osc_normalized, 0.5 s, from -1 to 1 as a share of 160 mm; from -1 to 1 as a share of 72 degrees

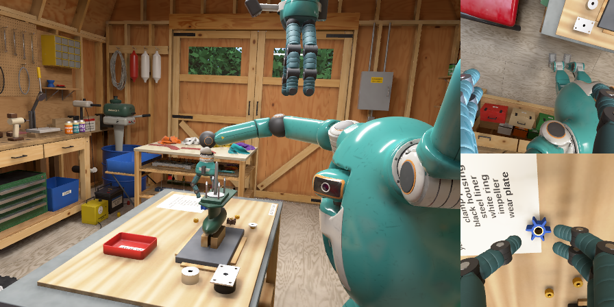R 519 -474 69, 2 1 -100, -98 20 -1, 37, tips 0 -27 145, 12 27 146, -12 26 147. L 305 316 504, 0 0 -100, 0 -100 0, 126, tips 0 75 145, 12 -74 147, -12 -74 147. Base. Camera 384 862 485, 3 -98 -17, -100 -4 5

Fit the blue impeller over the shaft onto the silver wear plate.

[-0.001, 0.027, -0.108, -0.009, -0.008, 0.068, 0.42, 0.000, 0.000, 0.000, 0.000, 0.000, 0.000, 0.000, 0.000, 0.000, 0.000, 0.000, 0.000, 0.000, 0.000, 0.000, -1.00, 0.000, 0.000, 0.000, 0.000, 0.000, 0.000, 0.000, 0.000, 0.000, 0.000, 0.000, 0.000]
